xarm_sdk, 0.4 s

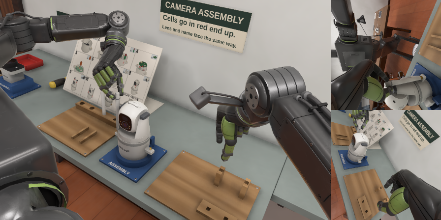R 437 -160 237, 0 -1 -100, 68 73 0, 24, tips 15 20 125, 15 74 126, 6 44 74, -10 41 66, -21 39 59. L 422 205 204, 2 -65 -76, 100 3 1, 6, tips 17 -32 123, 15 -62 126, 7 -45 63, -10 -43 56, -22 -42 51. Base. Camera 26 -361 608, 61 56 -55, 71 -70 7
right.set_servo_cartesian([437.2, -159.8, 236.8, -179.7, 0.3, 137.2])
right.set_gripper_position(215)
right.move_thumb(15.4, 19.6, 124.5)
right.move_index(15.3, 74.1, 125.9)
right.move_middle(6.2, 43.7, 74.3)
right.move_ring(-10.3, 40.5, 65.8)
right.move_little(-21.4, 39.2, 59.4)
left.set_servo_cartesian([422.3, 205.3, 204.1, 179.5, 40.2, 91.3])
left.set_gripper_position(52)
left.move_thumb(17.3, -32.3, 123.5)
left.move_index(15.4, -61.6, 125.9)
left.move_middle(6.6, -44.8, 63.1)
left.move_ring(-10.0, -43.1, 55.9)
left.move_little(-21.8, -41.9, 51.2)
base.move(0.0, 0.0, 0.0)

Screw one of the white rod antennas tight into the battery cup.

right.set_servo_cartesian([436.6, -159.4, 237.1, -179.8, 0.3, 137.2])
right.set_gripper_position(213)
right.move_thumb(15.4, 19.8, 124.5)
right.move_index(15.2, 74.5, 125.9)
right.move_middle(6.1, 43.9, 74.5)
right.move_ring(-10.3, 40.5, 66.0)
right.move_little(-21.0, 39.2, 59.3)
left.set_servo_cartesian([418.8, 205.0, 204.3, 179.7, 40.2, 117.6])
left.set_gripper_position(85)
left.move_thumb(15.2, -29.2, 124.4)
left.move_index(14.5, -64.6, 125.8)
left.move_middle(6.6, -43.2, 68.8)
left.move_ring(-9.9, -41.1, 63.0)
left.move_little(-20.6, -39.6, 57.5)
base.move(0.2, 0.1, 0.0)
